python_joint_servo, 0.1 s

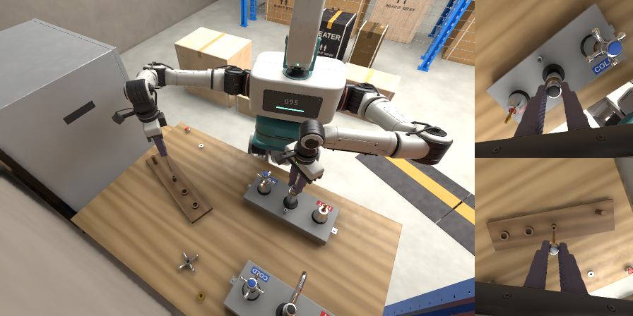R joints 109 76 -84 103 -79 113 -96, 385 -418 211, 0 0 -100, -81 -59 0, 17. L joints 105 27 -89 109 -74 93 -143, 380 71 156, -1 0 -100, -71 -70 0, 26. Torso joints 342. Base. Camera 859 17 870, -60 -19 -78, -27 96 -3
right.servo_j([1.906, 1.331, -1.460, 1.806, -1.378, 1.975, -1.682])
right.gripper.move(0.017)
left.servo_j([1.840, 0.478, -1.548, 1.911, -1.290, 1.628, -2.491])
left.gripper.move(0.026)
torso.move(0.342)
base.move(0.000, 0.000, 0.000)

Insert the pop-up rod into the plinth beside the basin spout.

right.gripper.move(0.009)
left.servo_j([1.830, 0.477, -1.536, 1.910, -1.297, 1.638, -2.593])
left.gripper.move(0.016)
